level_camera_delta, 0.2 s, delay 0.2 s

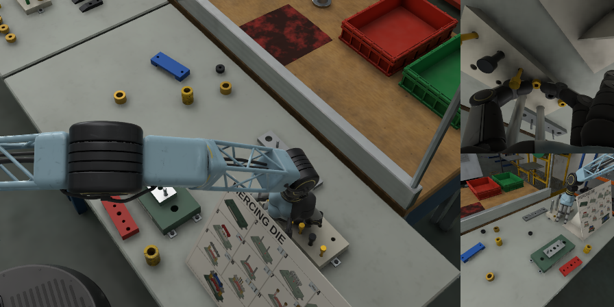R 163 1233 693, 6 99 13, -98 3 22, 12, tips 0 -20 158, 30 124 158, 0 15 160, -30 124 158. Base. Camera 2118, 0 80 59, 100 0 0

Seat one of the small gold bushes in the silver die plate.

R500483500500500500488t500503499i500490508m500495498r500490508
